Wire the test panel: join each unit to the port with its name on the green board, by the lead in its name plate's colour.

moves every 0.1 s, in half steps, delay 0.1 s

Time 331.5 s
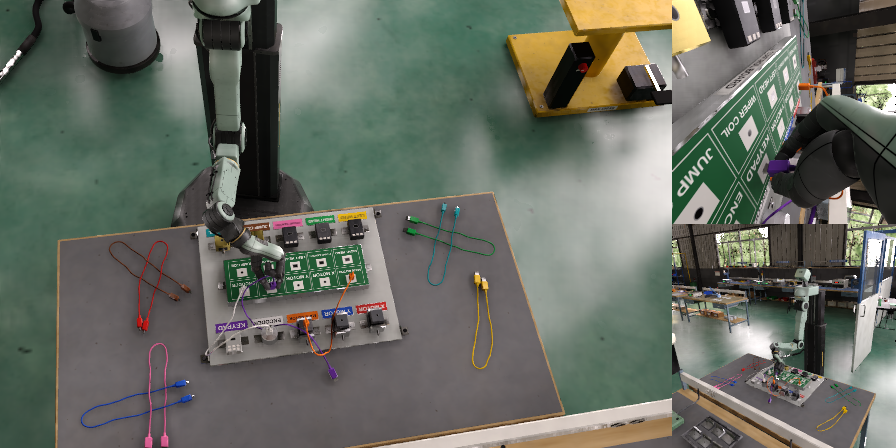C561 R491972459515572432598497518001t516544647i523573651m509554576r486551568e452949571

R492516497502504502500
hold
R492516499502502502500
hold
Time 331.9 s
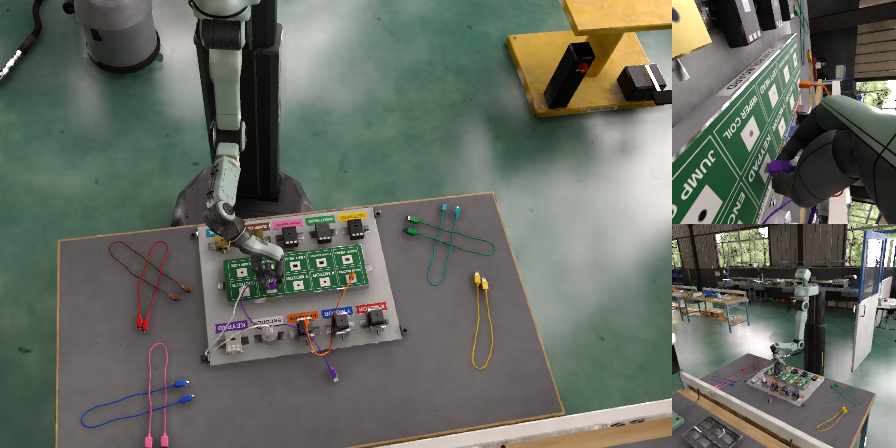C561 R491972459514572432599497516001t516544648i521573651m509554576r486551568e452949572

hold
R492514497
hold
Rt507530488i507463484
R492516497t507531486i507461482
R490516497t508532486i508461482
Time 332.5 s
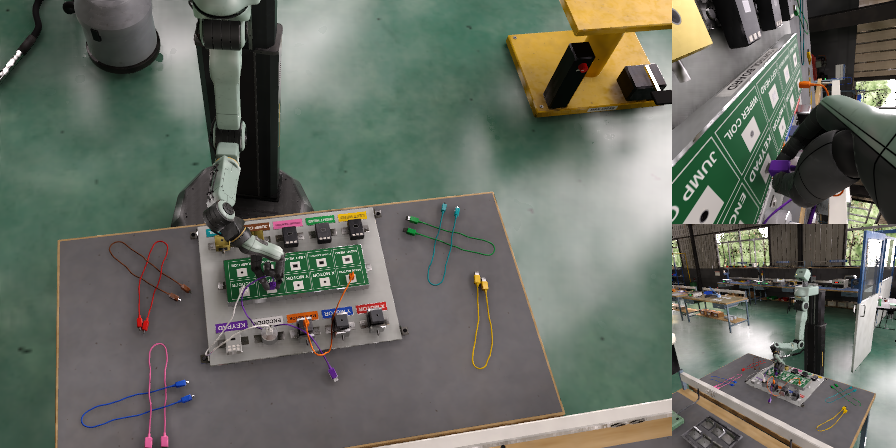C561 R490972459513572432599497516001t516544647i521574651m509554576r486551568e452949573

R490518495
R490518493
R490518493
R490518495
